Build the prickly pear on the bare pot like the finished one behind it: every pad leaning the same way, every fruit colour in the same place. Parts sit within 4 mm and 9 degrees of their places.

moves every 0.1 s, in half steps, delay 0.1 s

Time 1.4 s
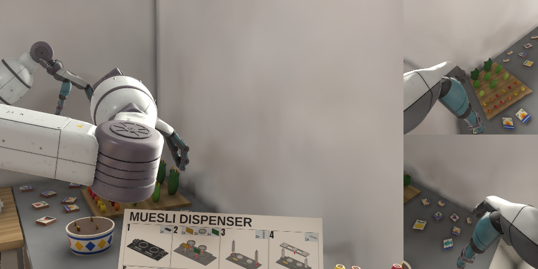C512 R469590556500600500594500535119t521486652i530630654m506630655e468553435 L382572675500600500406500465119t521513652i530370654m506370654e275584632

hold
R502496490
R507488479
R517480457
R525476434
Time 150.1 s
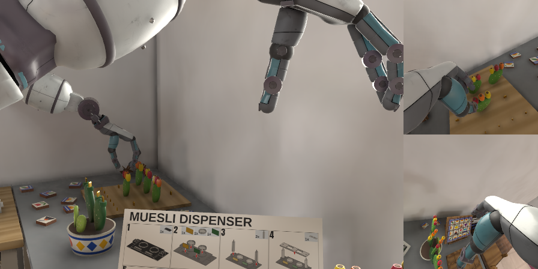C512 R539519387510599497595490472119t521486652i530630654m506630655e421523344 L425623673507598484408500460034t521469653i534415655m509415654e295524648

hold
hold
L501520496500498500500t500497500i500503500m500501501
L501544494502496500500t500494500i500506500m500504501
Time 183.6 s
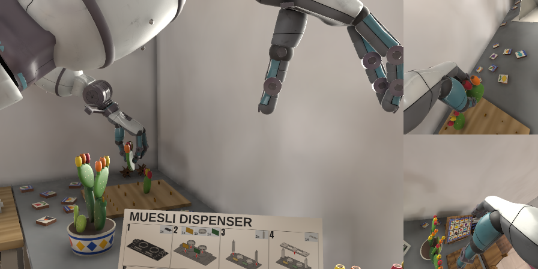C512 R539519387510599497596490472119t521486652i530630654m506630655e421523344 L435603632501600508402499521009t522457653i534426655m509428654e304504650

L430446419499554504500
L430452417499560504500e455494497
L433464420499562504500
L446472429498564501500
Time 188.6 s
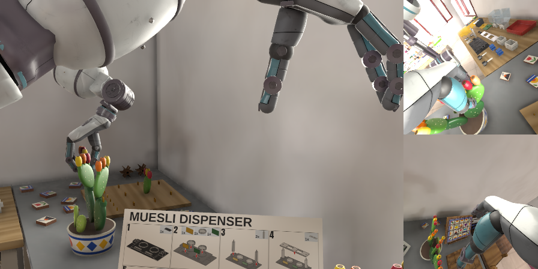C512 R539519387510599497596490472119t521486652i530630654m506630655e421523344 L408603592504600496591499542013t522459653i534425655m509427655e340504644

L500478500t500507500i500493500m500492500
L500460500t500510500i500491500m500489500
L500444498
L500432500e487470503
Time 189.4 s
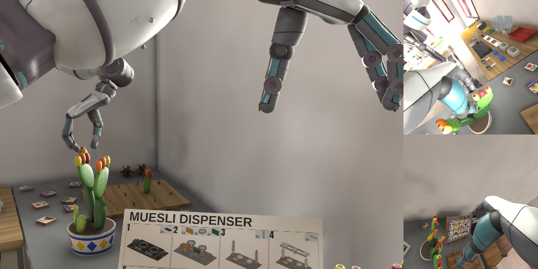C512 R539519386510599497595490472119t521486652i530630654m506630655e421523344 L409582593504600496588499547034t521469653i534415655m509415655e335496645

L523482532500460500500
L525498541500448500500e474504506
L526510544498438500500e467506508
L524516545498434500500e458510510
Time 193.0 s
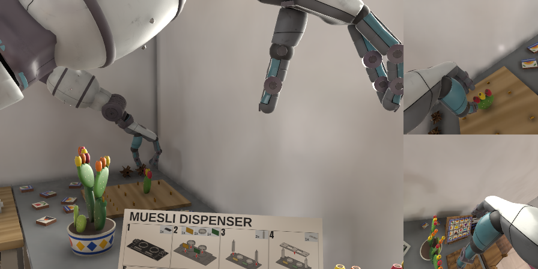C512 R539519387510599497595490472119t521486652i530630654m506630655e421523344 L445625681498600504409500458033t521469653i534415655m509415655e325512648

L500564498t500494500m500505500
L501570502t500495500i500506500m500505500
L501568502502500500500t500496500i500506500m500505500
L502556500t500496500i500506500m500505500
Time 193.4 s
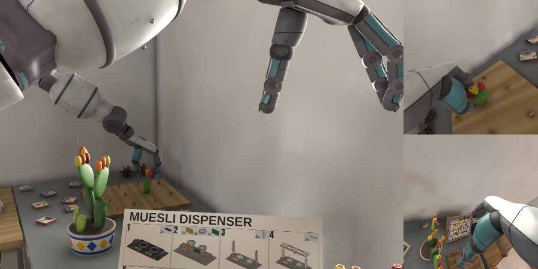C512 R539519387510599497596490472119t521486652i530630654m506630655e421523344 L445640681497600504409499459020t522462653i534423655m509422655e331519646

L502538500t500496500i500506500m500505500
L500522500t500496500i500506500m500505500
L498510501t500496500i500506500m500505500
Lt500501500i499501499m500506500
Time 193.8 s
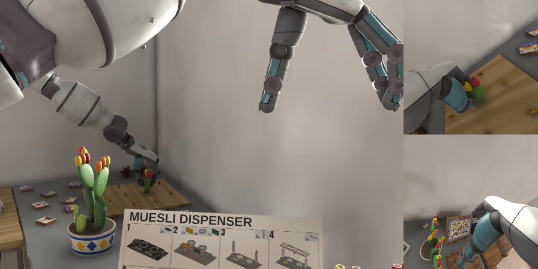C512 R539519387510599497595490472119t521486652i530630654m506630655e421523344 L445645681497600505409499459011t522459654i535428656m509427655e333523645

Lt500498499i499504498m500501499
Lt500493498i499506498m500502498
Lt501488497i499507498m500503498
Lt501488497i498508498m499504498
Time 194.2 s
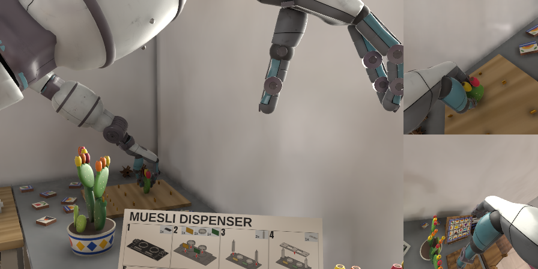C512 R539519387510599497596490472119t521486652i530630654m506630655e421523344 L445645681497600505409499459010t522459653i534428655m509428654e333523645

L500498500
L500484500
L500468498e491478504
L501450488
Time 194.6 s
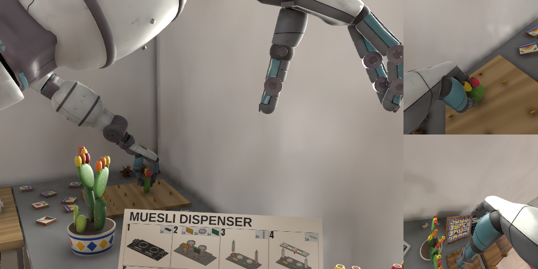C512 R539519387510599497596490472119t521486652i530630654m506630655e421523344 L445642681497600505409499459009t521458653i534429655m509428654e332521646

L504442474
L510442445
L518442418
L524446395e491476504
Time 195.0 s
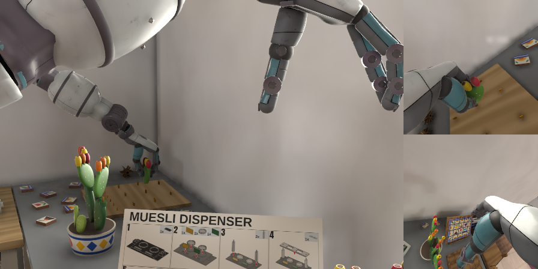C512 R539519387510599497596490472119t521486652i530630654m506630655e421523344 L447630670497600505409500459009t521458653i534429655m508428654e326516647

L526452381500498502500e504478501
L525458374e511486499
L524462372e519492497
L522466369500498502500e528492495
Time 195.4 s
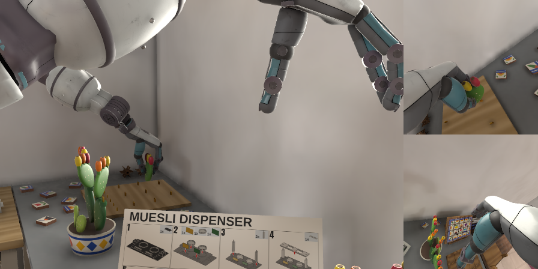C512 R539519387510599497595490472119t521486652i530630654m506630655e421523344 L452620643497600505409499458009t521458653i534429655m508428654e328512647

L521468367e537494493
L519470367500498502500e542496490
L516470368e548496487
L510470367500498502500e553494484
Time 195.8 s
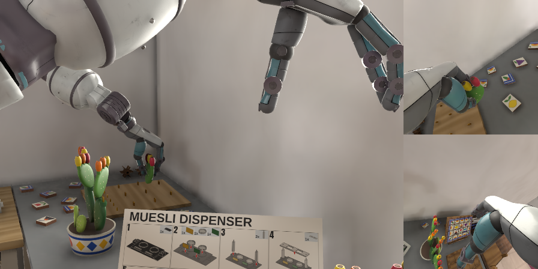C512 R539519387510599497595490472119t521486652i530630654m506630655e421523344 L456613615496600506410499457009t521458653i534429655m508428654e336511645

L504474367500496502500e558496481
L500468368e559494480
L492466368500498502500e562494476
L480464371500496502500e560492476
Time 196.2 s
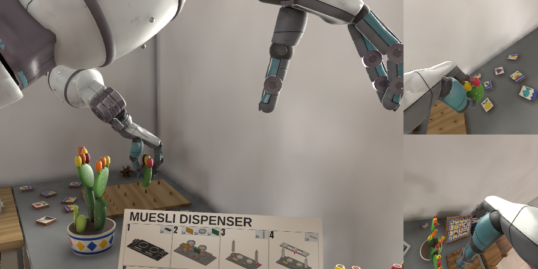C512 R539519387510599497596490472119t521486652i530630654m506630655e421523344 L455606586496600506411499454009t521458653i534429655m508428654e349510641

L471458375e556488475
L457454382500498502500e549486477
L445452389e545486478
L435460404501498502500e538490481
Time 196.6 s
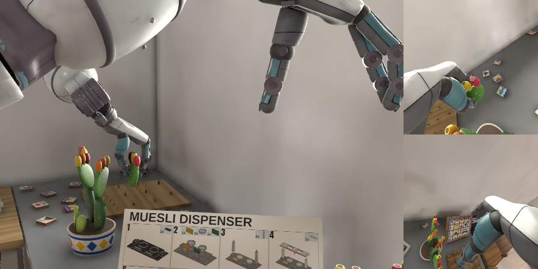C512 R539519387510599497596490472119t521486652i530630654m506630655e421523344 L446596561495600506412499453009t521458653i534429655m508428654e359508636

L437470422e531492483
L447488441e524498487
L456506460499500504500e517508490
L475520477e512514495
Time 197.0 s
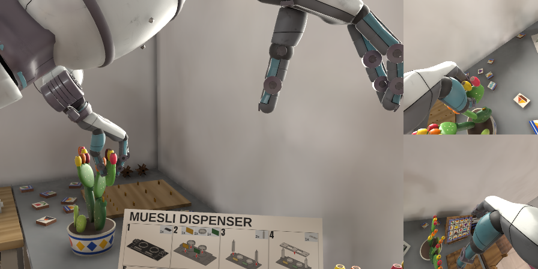C512 R539519387510599497596490472119t521486652i530630654m506630655e421523344 L434593547495600506412499452009t521458653i534429655m508428654e365508633

L490522491e505514495
L495520497e502510499
L498508500
L498504500
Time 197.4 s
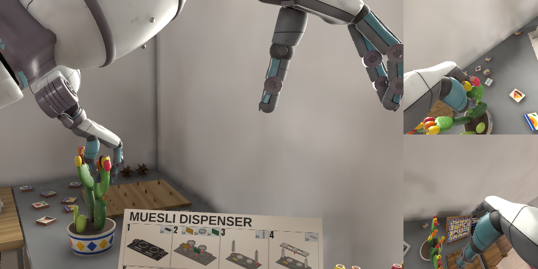C512 R539519387510599497595490472119t521486652i530630654m506630655e421523344 L432597546494600506412498452009t521458653i534429655m508428654e366510632

hold
hold
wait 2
L500506500494500499500
L500514500491500496500
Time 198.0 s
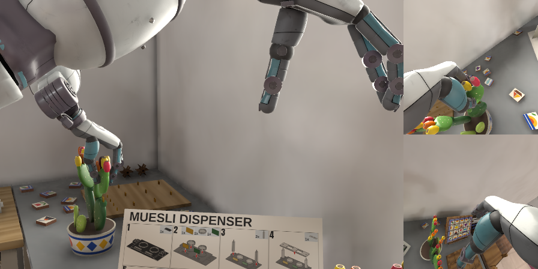C512 R539519387510599497596490472119t521486652i530630654m506630655e421523344 L432597546494600504412497452009t521458653i534429655m508428654e365510633

L499516504
L499514504
L500516502
L498518500
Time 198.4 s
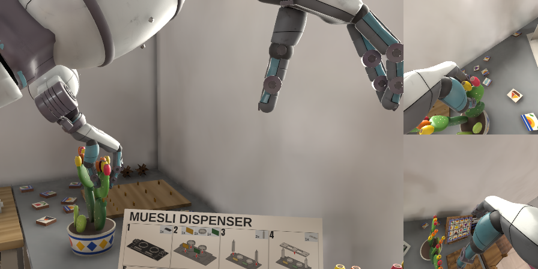C512 R539519387510599497595490472119t521486652i530630654m506630655e421523344 L432601546496600502412497452009t521458653i534429655m508428654e363513634

L499516498
L500512500
hold
L500502500
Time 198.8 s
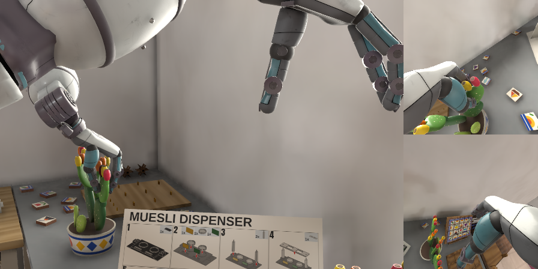C512 R539519387510599497596490472119t521486652i530630654m506630655e421523344 L432603546496600502412497452009t521458653i534429655m508428654e363515633

hold
hold
hold
L500502500t501495499i500504499m500502500
Lt501500500i500501500m500501500
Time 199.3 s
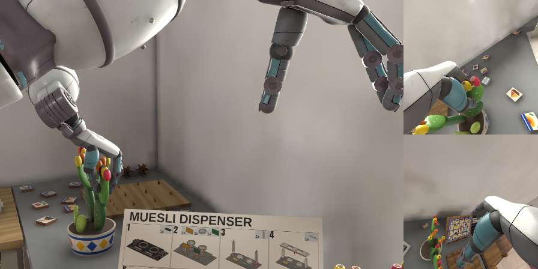C512 R539519387510599497596490472119t521486652i530630654m506630655e421523344 L432603546496600502412497452009t521458653i534429655m508428654e363515633

Lt500501500i500499500m500499500
hold
Lt500501500i500499500m500498500
L500498500i500498500m500498500
L500494500t500505500i499494500m500495500
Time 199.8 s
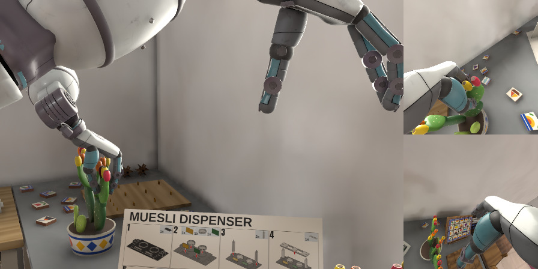C512 R539519387510599497596490472119t521486652i530630654m506630655e421523344 L432604546496600502412497452013t521460653i534427656m509427655e363515633

L500486500t500508500i499490499m500492500e500488502
L498470500t500510500i500489499m500490500e497478503
L498452500t500506500e495470505
L500434500t500502500e495462505
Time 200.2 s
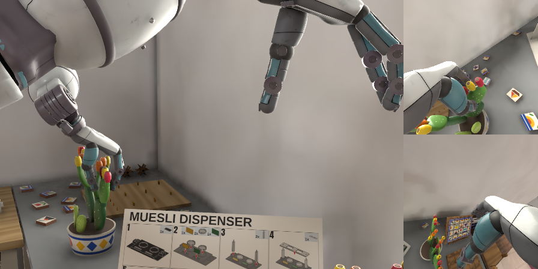C512 R539519387510599497596490472119t521486652i530630654m506630655e421523344 L432599546496600502412497452031t521469654i533417655m509418654e362511634

L500424500500500500500i500499500e492456506
L504406501e490446506
L510392502e489440503
L520392509e487440503
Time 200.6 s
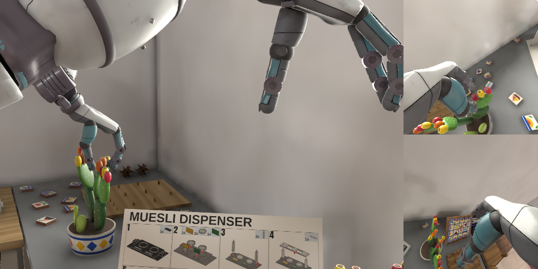C512 R539519387510599497595490472119t521486652i530630654m506630655e421523344 L432581546497600502412498452034t521470653i534415655m509415655e360500635

L527402515e487446503
L529422517e489460501
L527444515e494472500
L522464512
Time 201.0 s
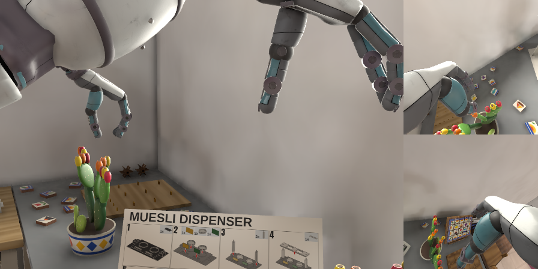C512 R539519387510599497596490472119t521486652i530630654m506630655e421523344 L438562549496600502412498452034t521469653i534415655m509415655e358491635

L511484507
L505494503
hold
hold
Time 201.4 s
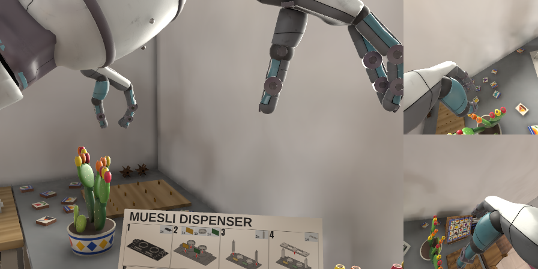C512 R539519387510599497596490472119t521486652i530630654m506630655e421523344 L440558551496600502412498452034t521469653i534415655m509415655e358490635

hold
hold
hold
hold
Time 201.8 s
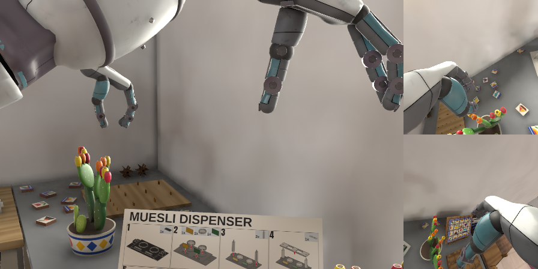C512 R539519387510599497596490472119t521486652i530630654m506630655e421523344 L440558551496600502412498452034t521469653i534415655m509415655e358490635

hold
hold
hold
hold
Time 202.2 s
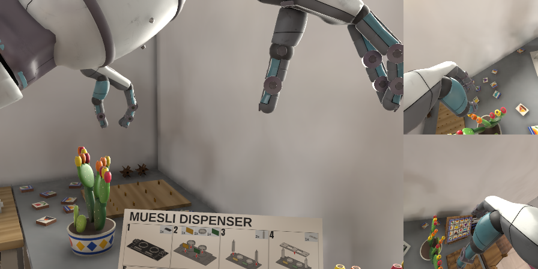C512 R539519387510599497595490472119t521486652i530630654m506630655e421523344 L440558551496600502412498452034t521469653i534415655m509415655e358490635

done
